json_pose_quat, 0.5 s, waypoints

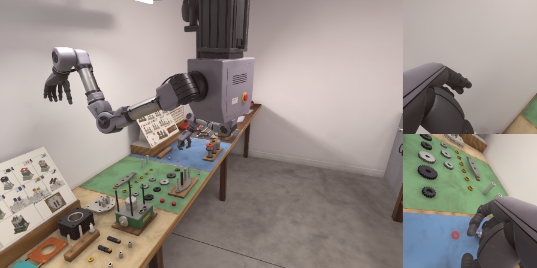R 482 -286 899, 0 1 -100, 39 92 1, 14, tips 15 26 109, 23 67 110, 5 43 74, -11 40 66, -27 38 59. L 593 424 1370, 0 0 -100, -100 0 0, 96, tips 15 12 123, 26 -105 124, 5 -106 125, -16 -106 122, -40 -102 103. Base. Camera -585 944 1618, 56 -75 -35, -80 -60 0
{"right": {"position": [0.482, -0.286, 0.899], "rotation": [0.002, -0.200, -0.980, -0.005], "gripper": 0.014, "thumb": [0.015, 0.026, 0.109], "index": [0.023, 0.067, 0.110], "middle": [0.005, 0.043, 0.074], "ring": [-0.011, 0.040, 0.066], "little": [-0.027, 0.038, 0.059]}, "left": {"position": [0.593, 0.424, 1.370], "rotation": [0.001, -0.707, 0.707, 0.000], "gripper": 0.096, "thumb": [0.015, 0.012, 0.123], "index": [0.026, -0.105, 0.124], "middle": [0.005, -0.106, 0.125], "ring": [-0.016, -0.106, 0.122], "little": [-0.040, -0.102, 0.103]}, "base": [0.000, 0.000, 0.000]}

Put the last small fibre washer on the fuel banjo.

{"right": {"position": [0.502, -0.230, 0.841], "rotation": [-0.001, -0.134, -0.991, -0.001], "index": [0.022, 0.066, 0.110], "middle": [0.005, 0.044, 0.074], "little": [-0.027, 0.038, 0.058]}, "left": {"rotation": [0.000, -0.707, 0.707, 0.000]}}
